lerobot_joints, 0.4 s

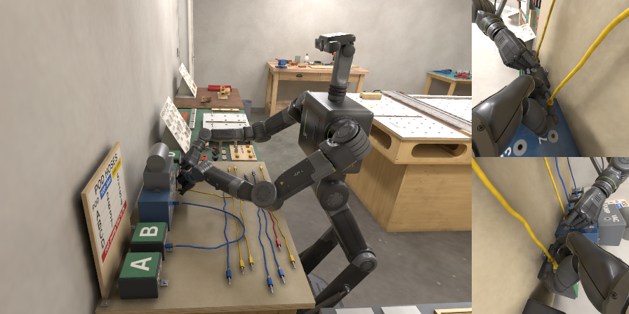R joints 36 36 -31 70 83 -56 -104, 587 -259 32, 59 1 -81, -2 100 0, 3, tips 18 34 105, 21 58 107, 6 45 62, -10 43 55, -22 42 51. L joints 49 1 -55 60 48 -41 -65, 593 -100 33, 61 -2 -79, 4 100 1, 3, tips 18 -34 105, 20 -58 107, 6 -45 63, -10 -43 56, -22 -42 51. Torso joints 385. Base. Camera 483 1093 784, -10 -90 -43, -99 9 5
{"right_j1.pos": 36.4, "right_j2.pos": 36.0, "right_j3.pos": -31.1, "right_j4.pos": 69.8, "right_j5.pos": 83.1, "right_j6.pos": -56.3, "right_j7.pos": -104.3, "right_grip.pos": 3, "right_thumb_x.pos": 18.1, "right_thumb_y.pos": 34.1, "right_thumb_z.pos": 105.3, "right_index_x.pos": 20.6, "right_index_y.pos": 57.9, "right_index_z.pos": 107.3, "right_middle_x.pos": 6.4, "right_middle_y.pos": 45.4, "right_middle_z.pos": 62.0, "right_ring_x.pos": -9.8, "right_ring_y.pos": 43.3, "right_ring_z.pos": 55.5, "right_little_x.pos": -22.1, "right_little_y.pos": 41.8, "right_little_z.pos": 50.5, "left_j1.pos": 48.6, "left_j2.pos": 0.9, "left_j3.pos": -55.5, "left_j4.pos": 59.5, "left_j5.pos": 48.0, "left_j6.pos": -41.4, "left_j7.pos": -65.0, "left_grip.pos": 3, "left_thumb_x.pos": 18.1, "left_thumb_y.pos": -34.0, "left_thumb_z.pos": 105.5, "left_index_x.pos": 20.4, "left_index_y.pos": -58.1, "left_index_z.pos": 107.0, "left_middle_x.pos": 6.5, "left_middle_y.pos": -45.4, "left_middle_z.pos": 62.7, "left_ring_x.pos": -10.1, "left_ring_y.pos": -43.4, "left_ring_z.pos": 56.1, "left_little_x.pos": -21.8, "left_little_y.pos": -41.6, "left_little_z.pos": 50.7, "t1.pos": 384.5, "forward.pos": 0.0, "left.pos": 0.0, "turn_left.pos": 0.0}

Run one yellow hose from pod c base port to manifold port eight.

{"right_j1.pos": 24.7, "right_j2.pos": 36.5, "right_j3.pos": -24.4, "right_j4.pos": 78.3, "right_j5.pos": 85.8, "right_j6.pos": -41.0, "right_j7.pos": -119.6, "right_grip.pos": 0, "right_thumb_x.pos": 20.8, "right_thumb_y.pos": 56.1, "right_thumb_z.pos": 91.5, "right_index_x.pos": 23.8, "right_index_y.pos": 36.1, "right_index_z.pos": 90.6, "right_middle_x.pos": 6.4, "right_middle_y.pos": 45.4, "right_middle_z.pos": 62.1, "right_ring_x.pos": -9.8, "right_ring_y.pos": 43.3, "right_ring_z.pos": 55.4, "right_little_x.pos": -22.2, "right_little_y.pos": 41.7, "right_little_z.pos": 50.8, "left_j1.pos": 41.2, "left_j2.pos": 3.3, "left_j3.pos": -55.8, "left_j4.pos": 67.7, "left_j5.pos": 28.3, "left_j6.pos": -29.4, "left_j7.pos": -60.5, "left_grip.pos": 0, "left_thumb_x.pos": 19.7, "left_thumb_y.pos": -56.1, "left_thumb_z.pos": 92.6, "left_index_x.pos": 23.3, "left_index_y.pos": -37.4, "left_index_z.pos": 91.1, "left_middle_x.pos": 6.5, "left_middle_y.pos": -45.5, "left_middle_z.pos": 63.0, "left_ring_x.pos": -10.2, "left_ring_y.pos": -43.5, "left_ring_z.pos": 56.2, "left_little_x.pos": -21.3, "left_little_y.pos": -41.6, "left_little_z.pos": 50.8, "t1.pos": 384.6, "forward.pos": 0.1, "left.pos": 0.0, "turn_left.pos": 0.0}
